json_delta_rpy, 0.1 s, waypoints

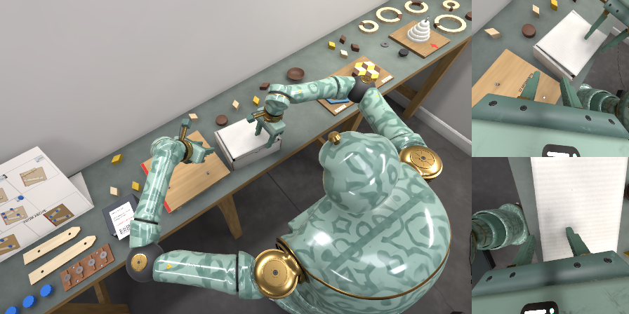R 498 -30 981, 3 26 -96, 100 1 4, 60. L 555 182 1048, 25 -59 -77, -92 -39 1, 41. Base. Camera 47 305 1829, 46 -21 -87, -55 -83 -9

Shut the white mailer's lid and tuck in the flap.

{"right": {"position": {"x": 0.6, "y": 0.1, "z": -12.7}, "rotation": {"roll": -0.2, "pitch": 10.0, "yaw": 0.0}}, "left": {"position": {"x": -1.6, "y": 0.9, "z": 0.9}, "rotation": {"roll": 0.4, "pitch": 0.1, "yaw": -2.2}}, "base": {"forward": -0.2, "left": 0.7, "turn_left": -0.1}}
